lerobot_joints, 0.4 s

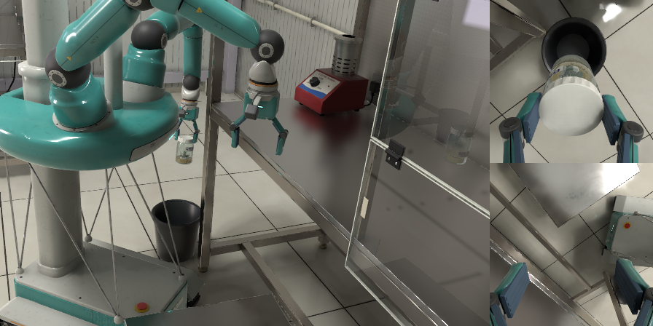R joints -5 40 79 -22 65 97, 569 -200 911, 0 0 -100, -99 -14 0, 90. L joints 95 60 93 7 18 -5, 24 564 529, 2 -18 -98, -99 -11 0, 63. Torso joints 491. Camera 911 -1287 1414, -29 86 -43, 93 36 9
{"right_j1.pos": -4.9, "right_j2.pos": 40.0, "right_j3.pos": 78.8, "right_j4.pos": -22.3, "right_j5.pos": 64.6, "right_j6.pos": 96.9, "right_grip.pos": 94, "left_j1.pos": 95.0, "left_j2.pos": 59.5, "left_j3.pos": 92.7, "left_j4.pos": 6.8, "left_j5.pos": 18.1, "left_j6.pos": -5.0, "left_grip.pos": 66, "t1.pos": 490.6}

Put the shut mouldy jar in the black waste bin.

{"right_j1.pos": -5.0, "right_j2.pos": 39.6, "right_j3.pos": 78.6, "right_j4.pos": -22.2, "right_j5.pos": 65.1, "right_j6.pos": 96.8, "right_grip.pos": 94, "left_j1.pos": 95.0, "left_j2.pos": 58.7, "left_j3.pos": 93.5, "left_j4.pos": 6.8, "left_j5.pos": 18.2, "left_j6.pos": -5.0, "left_grip.pos": 47, "t1.pos": 460.6}
